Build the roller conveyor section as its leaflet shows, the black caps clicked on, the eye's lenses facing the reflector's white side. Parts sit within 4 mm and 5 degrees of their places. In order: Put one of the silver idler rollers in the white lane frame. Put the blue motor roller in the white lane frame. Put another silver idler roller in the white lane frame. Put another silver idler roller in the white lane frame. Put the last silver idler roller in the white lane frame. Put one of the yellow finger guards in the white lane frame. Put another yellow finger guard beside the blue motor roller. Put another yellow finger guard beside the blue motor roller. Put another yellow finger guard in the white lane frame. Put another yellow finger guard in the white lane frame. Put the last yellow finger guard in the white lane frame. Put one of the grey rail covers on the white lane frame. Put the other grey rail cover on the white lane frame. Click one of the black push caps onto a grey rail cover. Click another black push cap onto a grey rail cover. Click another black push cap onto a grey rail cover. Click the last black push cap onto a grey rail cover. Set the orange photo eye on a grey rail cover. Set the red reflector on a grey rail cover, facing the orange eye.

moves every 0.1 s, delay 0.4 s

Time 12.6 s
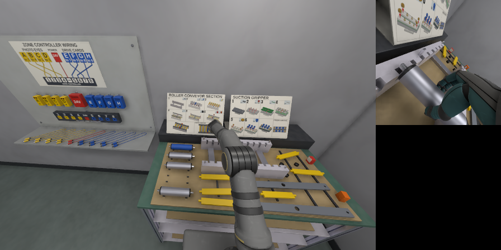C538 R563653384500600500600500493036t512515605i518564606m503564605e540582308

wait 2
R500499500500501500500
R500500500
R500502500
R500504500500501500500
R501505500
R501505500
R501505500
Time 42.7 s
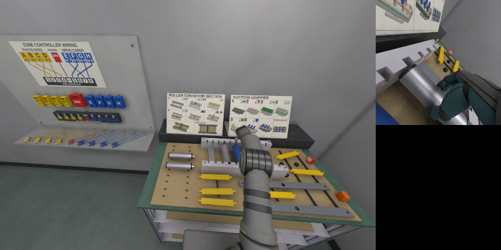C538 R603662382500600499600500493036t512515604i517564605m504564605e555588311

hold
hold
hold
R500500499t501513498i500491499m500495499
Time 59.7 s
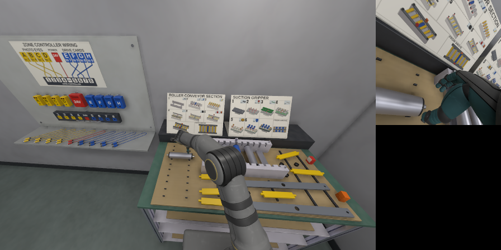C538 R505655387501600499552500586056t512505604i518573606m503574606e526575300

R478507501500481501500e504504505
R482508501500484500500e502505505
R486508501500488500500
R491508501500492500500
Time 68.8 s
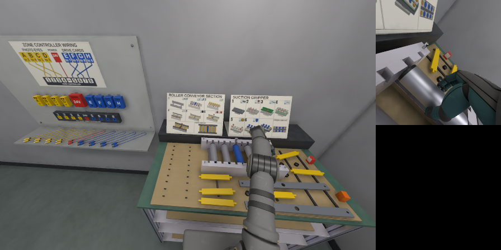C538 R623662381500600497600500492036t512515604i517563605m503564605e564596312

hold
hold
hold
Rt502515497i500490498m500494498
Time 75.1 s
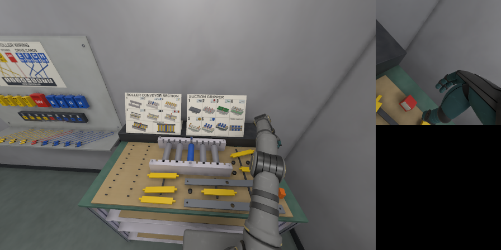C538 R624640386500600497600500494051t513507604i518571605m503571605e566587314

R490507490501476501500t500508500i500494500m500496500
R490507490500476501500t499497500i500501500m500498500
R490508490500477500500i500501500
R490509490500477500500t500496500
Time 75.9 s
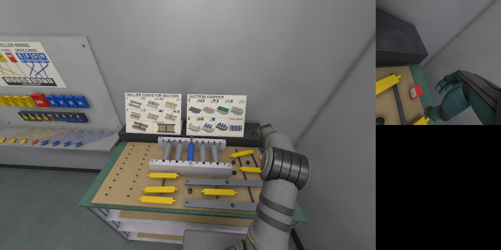C538 R618643380501600498590500543039t513514604i518566605m503566605e563569301

R491510490500477501500
R491511490500476501500
R491511490500476501500
R490512491500476501500
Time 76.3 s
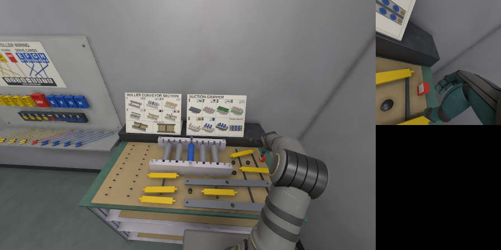C538 R615646376501600499573500569041t513512604i518566605m503566605e566564293

R490512491500477501500
R490513491500477501500
R491513491500478501500
R492513492501479501500
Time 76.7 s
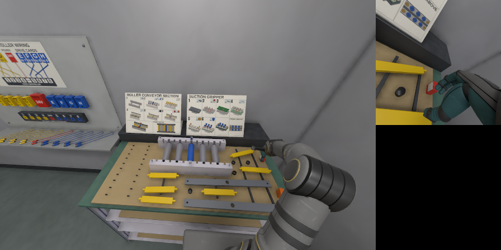C538 R612650373501600499554500584041t513512604i518566605m503566605e571564289

R494512493501482501500
R495512494500486501500
R496511496500490500500
R497508498500494500500
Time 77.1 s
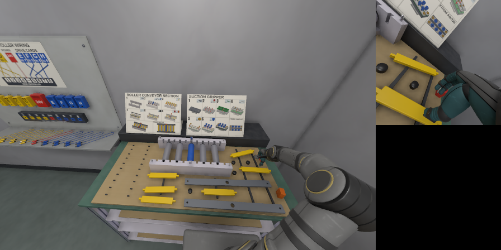C538 R608654370501600499529500596041t513512604i518566605m503566605e580566282

hold
hold
hold
R500507500
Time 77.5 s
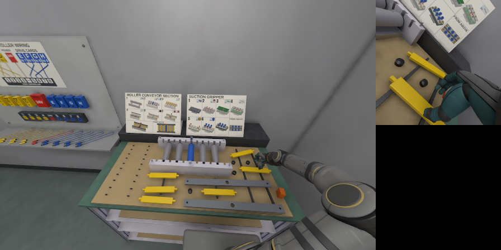C538 R607658368500600500510500599041t513512604i518566605m503566605e588571277

R500514500
R500522500
R500524501t500503500i500498500m500498500
R500522501t500504500m500499500
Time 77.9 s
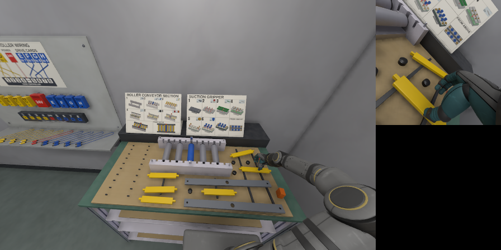C538 R606659367500600500508500600041t513512604i518566605m503566605e589572277

R499517500t500509499i500495500m500498500
R500510500t500501500i500499500m501500500
Rt500507499i500495500m500497500
Rt500497500i500501500m500499500
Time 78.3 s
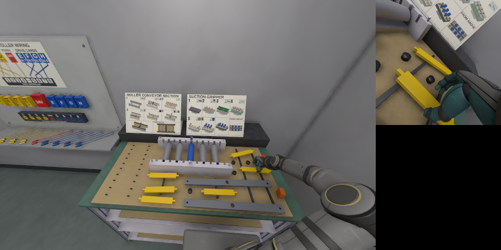C538 R606668368500600500508500600039t513514604i518565605m503565605e591575280

R500500500t500501500i500498500m500498500
Rt500502500i500496500m500496500
Ri500496500
Ri500496500m500496500
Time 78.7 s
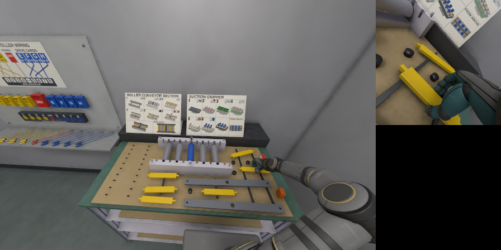C538 R606670367500600500508500600032t513519604i518562605m504564605e592576281

Rt500498500i500501500m500496500
Rt500501500i500499500m500499500
Rt501508499i500495499m500499500
Rt501516497i500490498m500498499
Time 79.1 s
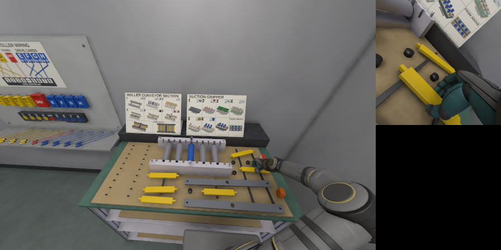C538 R606670367500600500508500600028t513519604i518559605m503560605e591576281

Rt501516496m500496498
Rt501516496i500489497m500494498
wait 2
R499492501
R498484501500502500500
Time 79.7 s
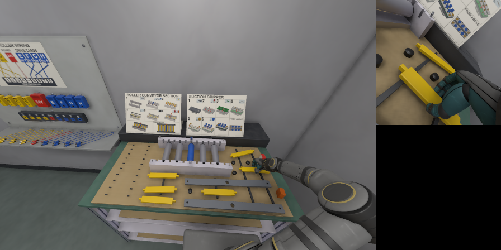C538 R606670367500600500508500600025t513521604i518559605m503559605e591576281

R493478503500506500500
R488478505499511500500
R482479508499516500500
R478479510499519500500
R476479511500521500500
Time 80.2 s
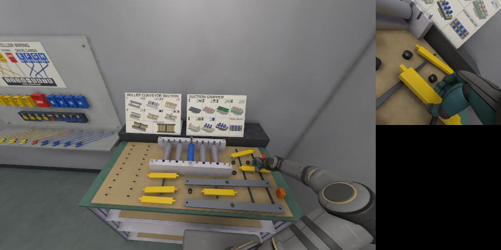C538 R605666368500600500510500599025t513521604i518558605m503559605e589573280

R476480511500522500500
R476481511501523500500
R476482511500523499500
R475482512500523499500e453495511
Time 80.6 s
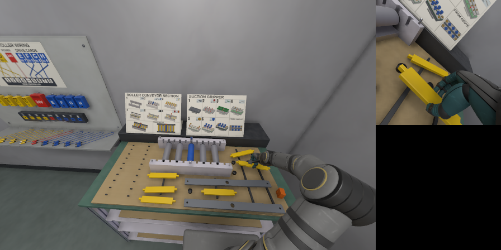C538 R600660370500600499527501596025t513521604i518558605m503559605e578566285

R475484512500523499500e460499509
R476485512500523499500e467501507
R476486511500523500500e470503508
R475487511500523500500e475504508
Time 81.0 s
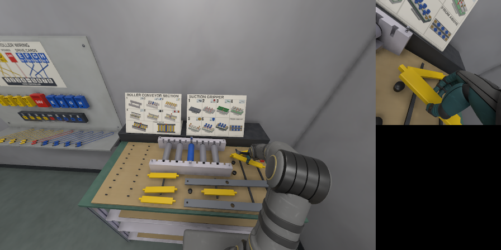C538 R591654373499600500552501585025t513521604i518558605m503559605e559561291

R475488511500523500500
R475489511500523499500
R475490511500523499500
R476491511499523500500
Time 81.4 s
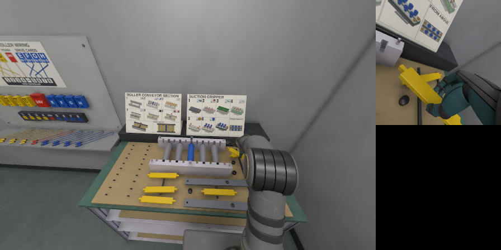C538 R582648378499600500576500565025t513521604i518558605m503559605e544561294

R476492511500523500500
R476493511500522500500
R475494511500522500500
R476496511500522500500
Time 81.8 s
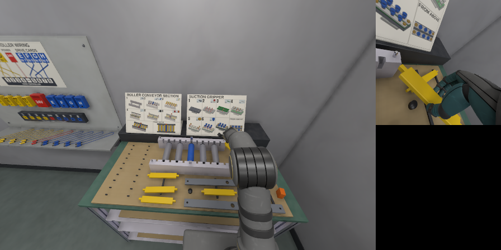C538 R574645381500600500589500545025t513521604i518558605m503559605e539563297

R476500510500522500500
R479506509500519500500
R483511507500516500500
R489516505500510500500
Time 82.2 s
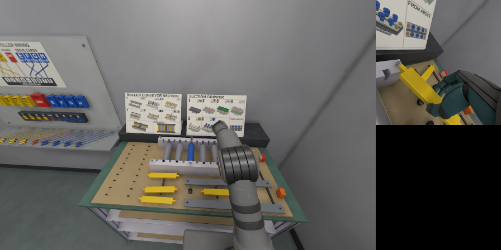C538 R566643385500600500598500519025t513521604i518558605m503559605e534568302

R495519502
R499515500500502501500
hold
R501501500
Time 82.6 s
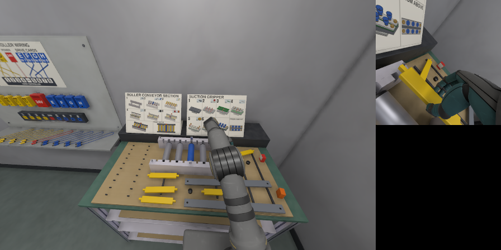C538 R559645388501600500600499497025t513521604i518558605m503559605e530576309

hold
hold
hold
hold
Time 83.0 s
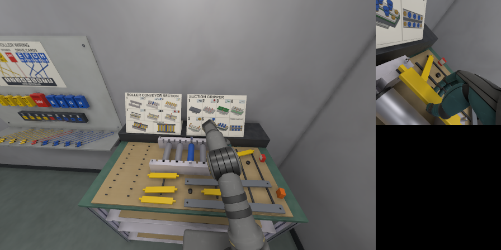C538 R558649388500600500600500494025t513521604i518558605m503559605e530579312

hold
R502499500
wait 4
R500500499
R500502499
R500503499
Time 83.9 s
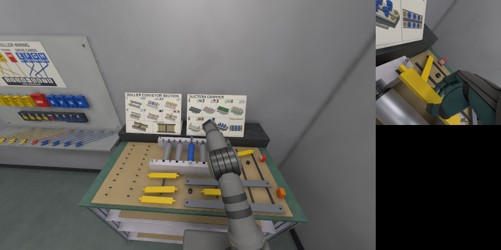C538 R558649388500600500600500494025t513521604i518558605m503559605e530579312

R500505499
R500506500
R501507500
R501507500
R501507500
R501507499t502516496i499489498
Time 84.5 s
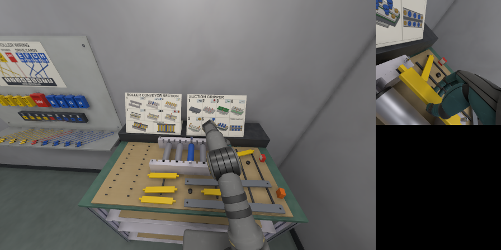C538 R558650388500600500600500494025t513521604i518558605m503559605e530580312

R501507500
R501507500
R500506500
R500506500
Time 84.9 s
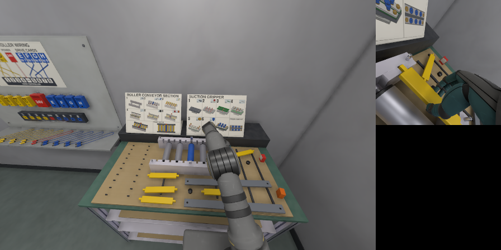C538 R558653388500600500600500494025t513521604i518558605m503559605e529580312

hold
R501502500
hold
hold
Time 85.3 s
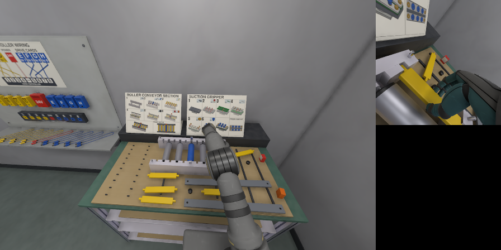C538 R558655388500600500600500494025t513521604i518558606m503559605e529581313

Rt501511497i499492498m500496499
R501498499t500503500i500498500m500499500
R501497500t500499500i500501500m500501500
R500495500
R498490499500499500500i500501500m500501500
R494483496500497500500t500499500i500501500m500502500
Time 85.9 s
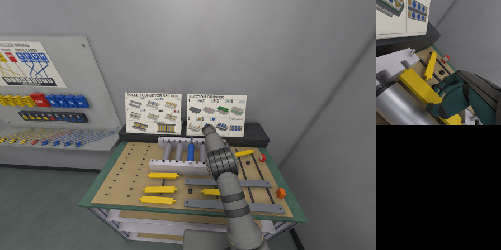C538 R558657388500600500600500494025t513520604i517558606m503559605e529582313

R485479491500492500500t500495500i500506500m500506500
R474478486500487500500t500498500i500503500m500503500
R464481480499482500500t500494500i500506499m500506500
R458483476498479500500m500503500
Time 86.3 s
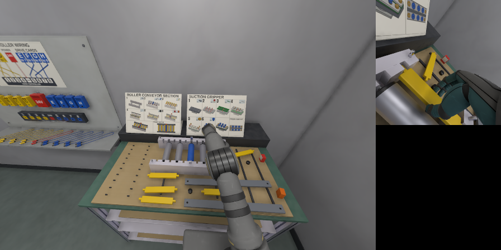C538 R557655388500600500600500494029t513519604i518560606m503560605e529581313

R455486475498478500500m500502500
R454488475498477500500i500501500
R454490475499477500500
R454491474498477500500
